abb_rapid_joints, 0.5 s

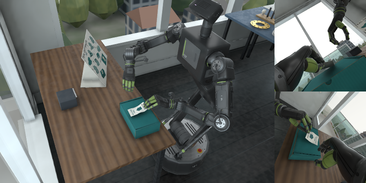R joints 50 32 -46 105 68 -69 -15, 487 -47 165, 11 12 -99, 38 91 15, 34, tips 15 21 125, 21 69 126, 4 70 126, -12 71 122, -28 71 109. L joints 22 46 -75 118 -77 -60 108, 445 95 128, 88 -22 -43, -41 12 -90, 0, tips 16 -39 124, 22 -50 126, 4 -52 125, -12 -52 121, -28 -49 110. Torso joints 442. Base. Camera 940 976 1134, -33 -67 -66, -91 41 3
T_ROB_R: MoveAbsJ [49.7,32.5,-46.2,104.8,68.4,-68.9,-15.0], vmax, fine, tool0;
T_ROB_R: g_MoveTo 33.5;
T_ROB_R: Set_thumb [15.2,20.9,124.5];
T_ROB_R: Set_index [21.0,68.7,125.8];
T_ROB_R: Set_middle [4.0,70.2,125.6];
T_ROB_R: Set_ring [-12.1,70.7,121.6];
T_ROB_R: Set_little [-27.5,70.8,109.1];
T_ROB_L: MoveAbsJ [22.0,45.7,-75.1,118.4,-77.3,-60.2,107.8], vmax, fine, tool0;
T_ROB_L: g_MoveTo 0.0;
T_ROB_L: Set_thumb [16.0,-39.4,124.4];
T_ROB_L: Set_index [21.5,-50.4,125.7];
T_ROB_L: Set_middle [4.4,-51.7,125.4];
T_ROB_L: Set_ring [-12.0,-52.2,120.9];
T_ROB_L: Set_little [-27.8,-49.2,109.5];
Set_torso [442.1];
Set_base [0.0,0.0,0.0];

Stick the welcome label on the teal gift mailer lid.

T_ROB_R: MoveAbsJ [54.2,16.1,-54.5,90.1,60.2,-67.3,-16.1], vmax, fine, tool0;
T_ROB_R: g_MoveTo 13.5;
T_ROB_R: Set_thumb [15.3,30.2,124.6];
T_ROB_R: Set_index [21.0,55.4,125.9];
T_ROB_R: Set_middle [4.0,58.8,125.6];
T_ROB_R: Set_ring [-12.1,61.0,121.6];
T_ROB_R: Set_little [-27.5,61.2,109.1];
T_ROB_L: MoveAbsJ [19.9,45.1,-76.2,115.6,-81.3,-61.3,110.9], vmax, fine, tool0;
T_ROB_L: Set_thumb [17.1,-44.8,122.9];
T_ROB_L: Set_index [20.9,-46.4,124.6];
T_ROB_L: Set_middle [4.6,-49.8,124.4];
T_ROB_L: Set_ring [-12.0,-51.8,120.8];
T_ROB_L: Set_little [-27.7,-49.2,109.5];
Set_base [-0.1,0.0,0.0];
